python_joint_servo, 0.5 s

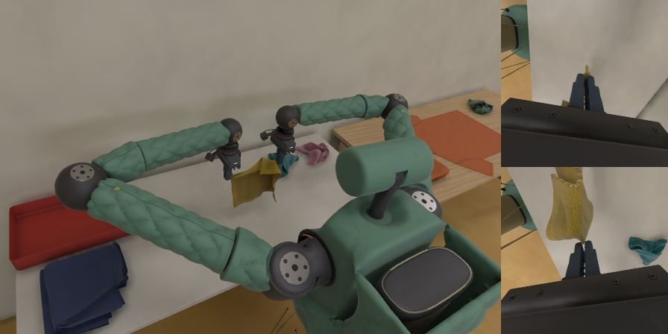R joints 101 41 -89 127 101 -91 -5, 579 -76 1142, 0 0 -100, 100 1 0, 4. L joints 116 50 -107 130 105 -82 166, 577 164 1142, 0 -1 -100, 100 1 0, 4. Torso joints 704. Base. Camera -257 600 1990, 64 -41 -65, -48 -88 9
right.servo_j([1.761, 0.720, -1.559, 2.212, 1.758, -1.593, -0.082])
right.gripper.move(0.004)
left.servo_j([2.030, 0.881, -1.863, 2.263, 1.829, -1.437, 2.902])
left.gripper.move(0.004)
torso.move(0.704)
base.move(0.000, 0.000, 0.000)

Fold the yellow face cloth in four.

right.servo_j([1.760, 0.723, -1.560, 2.213, 1.756, -1.594, -0.085])
right.gripper.move(0.006)
left.servo_j([2.038, 0.890, -1.875, 2.266, 1.828, -1.438, 2.895])
left.gripper.move(0.000)
